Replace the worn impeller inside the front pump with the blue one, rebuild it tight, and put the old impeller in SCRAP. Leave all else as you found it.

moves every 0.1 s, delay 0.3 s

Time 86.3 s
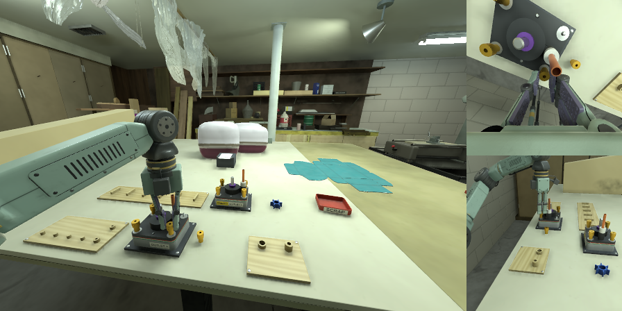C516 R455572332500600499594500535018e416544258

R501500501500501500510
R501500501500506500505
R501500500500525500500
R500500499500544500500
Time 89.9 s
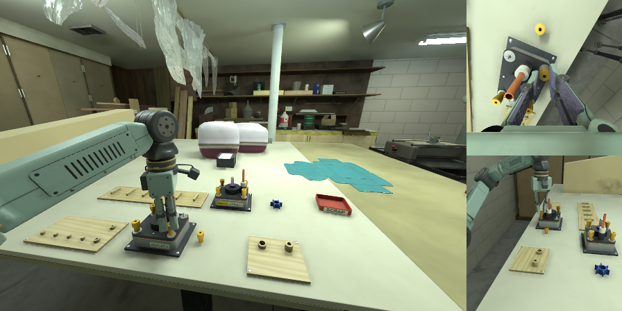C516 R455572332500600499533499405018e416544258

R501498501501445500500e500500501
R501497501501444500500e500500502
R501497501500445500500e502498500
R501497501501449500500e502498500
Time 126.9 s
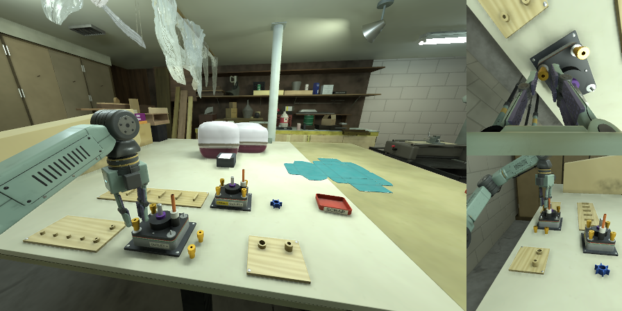C516 R430572336500600500571500570024e411553258

R500500500500554500500e501498500
R500500500500554500500e500500500
R500500500500554500500e500500501
R500500500500555500500e500499500
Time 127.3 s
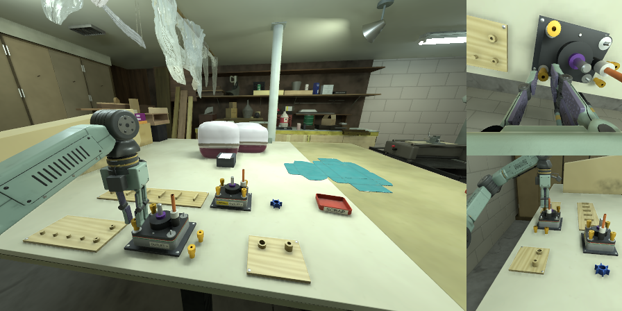C516 R430572336500600500600500496024e411553258

R500500500500553500500e500499500
R500500500500553500500e500500500
R500500500500555500500e500500500
R500500500500554500500e500500500
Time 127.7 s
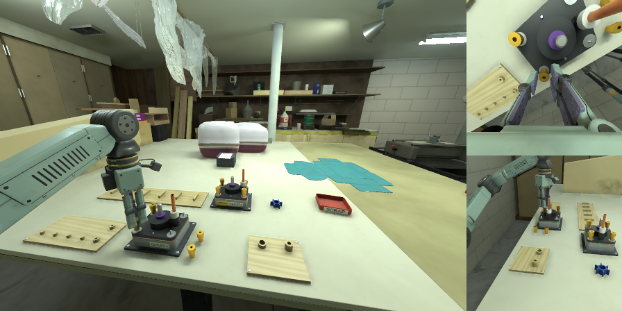C516 R430572336500600500565500424024e411552258

R500500500500553500500e500500500
R500500500500553500500e500500500
R500500500500553500500e500500500
R500500500500554500500e500500500
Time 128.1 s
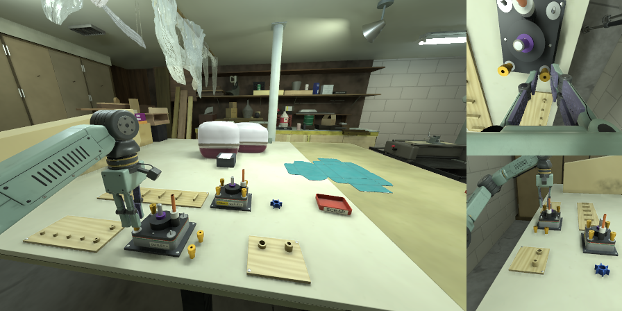C516 R430572336500600500488500401024e411552258

R500500500500555500500e500501500
R500500500500554500500e500501500
R500500500500551500490e501499500
R500500500500533500500
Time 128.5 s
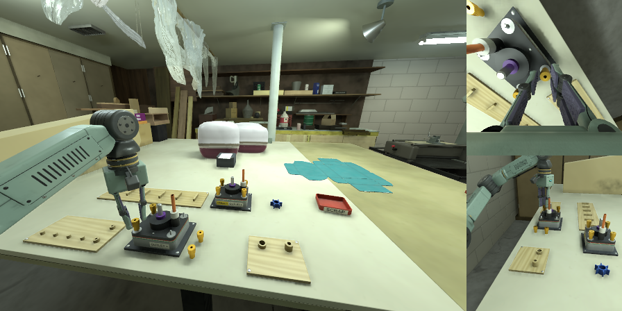C516 R430572336500600500420500440024e411553258

R501500500500509500500
R502499501500481500500
R502499501500457500500e507483490
R502499501500447500494
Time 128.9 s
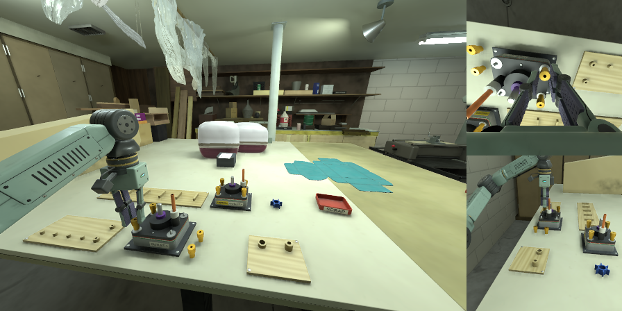C516 R430572336500600500400500505018e411552258

R502499501500444500500
R502499501500445500500e507486493
R502499501500444500500e504491496
R502499501500445500500e501498500
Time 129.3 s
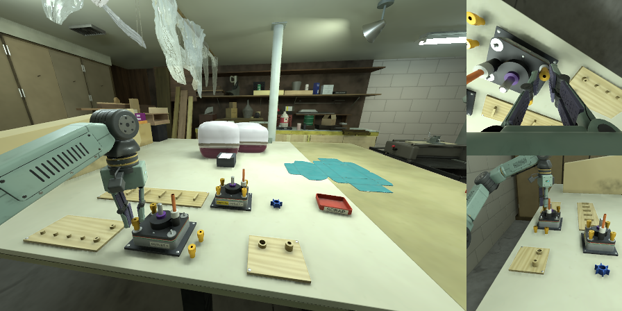C516 R430572336500600500410500456018e414547255

R502499501500445500500e501499500
R502499501501445500500e501499500
R502499501501445500500e500500500
R502498501501444500500e499501501
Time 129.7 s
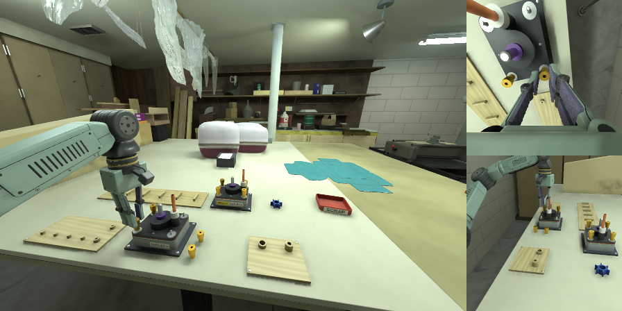C516 R430572336500600500472500404018e416544253

R502498501501443500500e499502501
R502498501501445499500e499502501
R502498501501445499500e501498500
R502498501501445500500e500499500
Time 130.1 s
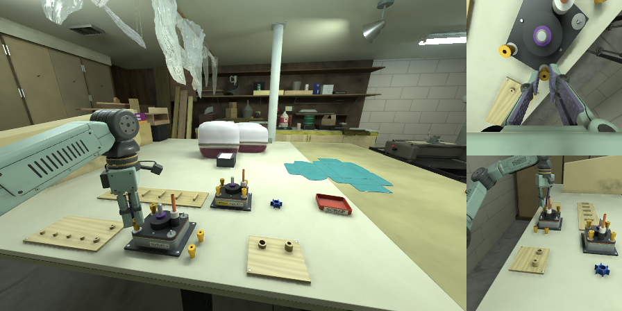C516 R430572336499600499552500414018e416544253

R502498501501444500500e501498500
R502498501500445500500e502498500
R502498501500445500500e501500501
R501498501501444500500e501498500
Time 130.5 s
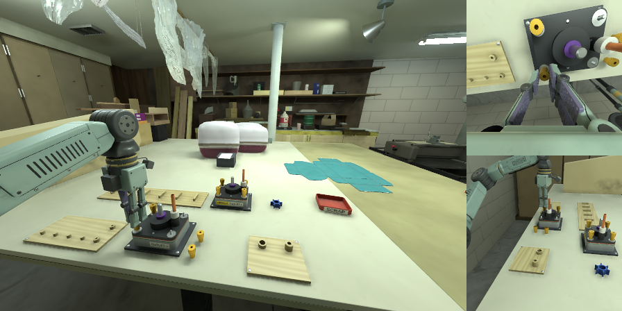C516 R430572336500600500598500481018e415544253

R501498501501444500500e500499500
R502497501501444500500e501498500
R502497501500445500500e501499501
R502497501500445500500e499502503
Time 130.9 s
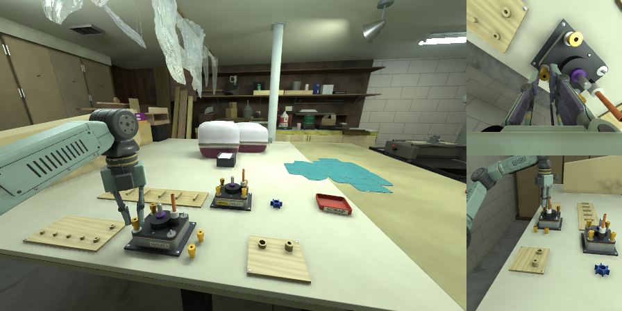C516 R430572336500600499581500558018e416543253

R502497501501444500500e500500501
R501497501501444500500e501498500
R501498501500445500500e503495499
R501500501500445500500e503496500
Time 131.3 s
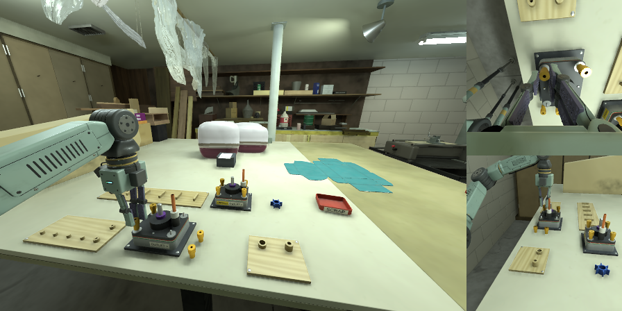C516 R430572336500600500512500599018e415544253

R501500500500450500500
R501499500500468500500
R500499500500489500500
hold
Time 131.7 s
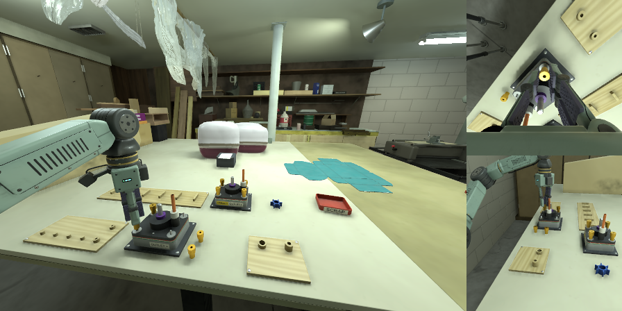C516 R430571336500600500434500576018e416542253

hold
R500491500e499502503
R500483500500501500500e500501506
R497486500500506500500
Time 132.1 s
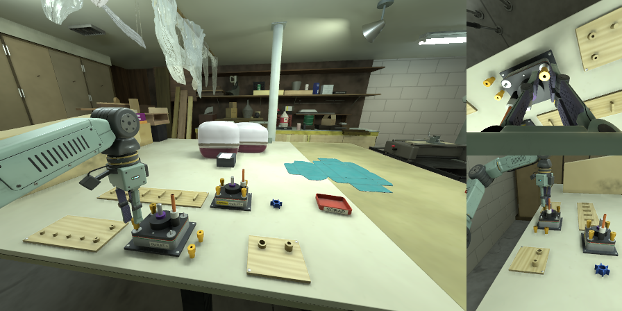C516 R430571336499600500415500553018e418539252

R494493501500513500500
R492498501500523500500
R491501501500532500500
R488503501500540500500
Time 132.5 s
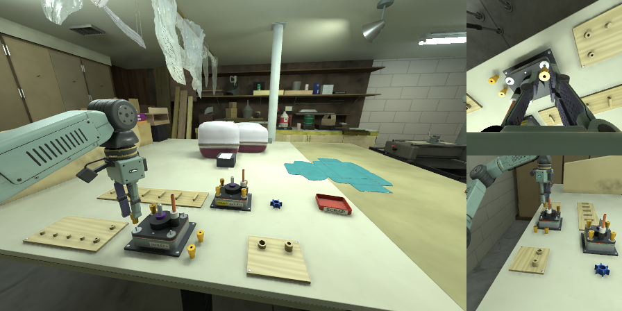C516 R430566336500600500418500557018e418540253

R485503501500546500500
R484504501500548500500e495511504
R485504501500548501500e498505500
R487505501500543501500e498503499
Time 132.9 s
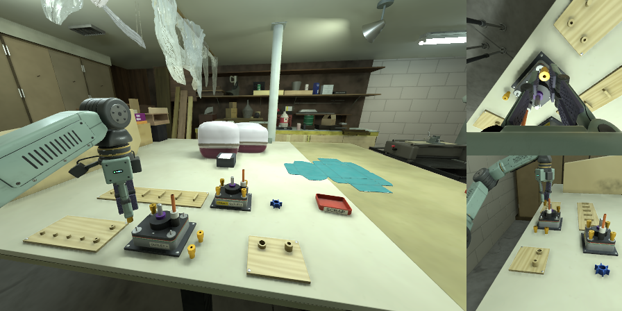C516 R425566336500600500452500588018e415545256

R489506501500539500500e497505499
R491512501500528500500e495509498
R493518500500517500500
R496523500500507500500
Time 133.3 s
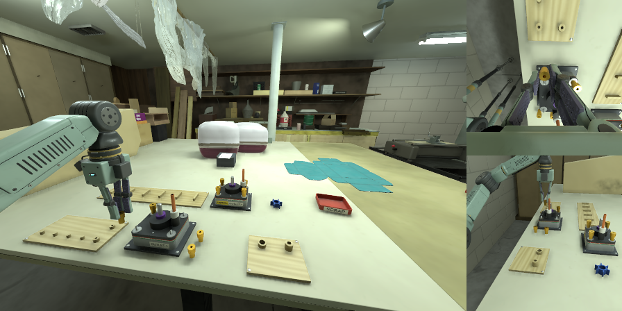C516 R419568337500600500520500598018e413548257

R499527500
R500525500
R500520500
R500510500
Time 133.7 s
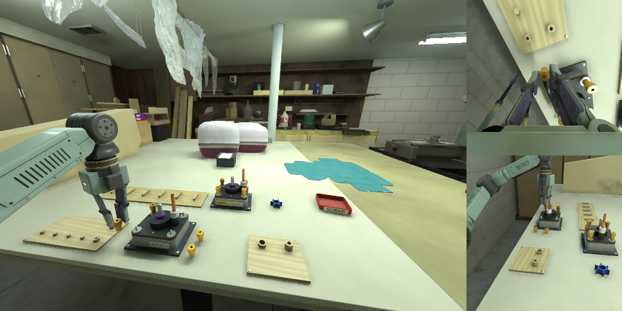C516 R416575337500600500547500588018e411553256

R500503500
hold
hold
R500500500
